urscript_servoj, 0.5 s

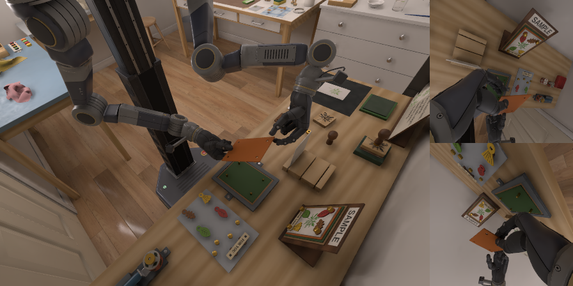R joints -28 -16 -16 81 -121 -37 -57, 427 -32 940, 83 20 52, 51 7 -86, 0, tips 16 41 124, 24 53 126, 8 53 125, -10 42 56, -22 42 51. L joints -33 55 71 70 -12 -107 33, 535 47 1014, -29 -90 -33, -51 -14 85, 17, tips 15 -31 124, 23 -63 125, 6 -63 125, -10 -40 66, -22 -39 59. Torso joints 701. Base. Camera 723 -316 1484, -50 39 -77, 71 70 -11
servoj([-0.4816, -0.2862, -0.2711, 1.4074, -2.1116, -0.6412, -0.9994]) # right
rq_move(255) # right
set_thumb([0.016, 0.041, 0.124]) # right
set_index([0.024, 0.053, 0.126]) # right
set_middle([0.008, 0.053, 0.125]) # right
set_ring([-0.010, 0.042, 0.056]) # right
set_little([-0.022, 0.042, 0.051]) # right
servoj([-0.5805, 0.9520, 1.2343, 1.2277, -0.2146, -1.8650, 0.5749]) # left
rq_move(209) # left
set_thumb([0.015, -0.031, 0.124]) # left
set_index([0.023, -0.063, 0.125]) # left
set_middle([0.006, -0.063, 0.125]) # left
set_ring([-0.010, -0.040, 0.066]) # left
set_little([-0.022, -0.039, 0.059]) # left
set_torso([0.701])
set_base([0.000, 0.000, 0.0000])

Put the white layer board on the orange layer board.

servoj([-0.1894, -0.3211, -0.5211, 1.6072, -1.3192, -0.5924, -1.7978]) # right
set_thumb([0.018, 0.064, 0.114]) # right
set_index([0.021, 0.040, 0.120]) # right
set_middle([0.005, 0.041, 0.119]) # right
set_ring([-0.011, 0.042, 0.056]) # right
set_little([-0.021, 0.042, 0.051]) # right
servoj([-0.5184, 0.9414, 1.2294, 1.2434, -0.1849, -1.8449, 0.4290]) # left
rq_move(204) # left
set_thumb([0.015, -0.030, 0.124]) # left
set_index([0.023, -0.064, 0.125]) # left
set_middle([0.006, -0.064, 0.125]) # left
set_little([-0.021, -0.039, 0.059]) # left
set_base([0.000, 0.000, 0.0001])
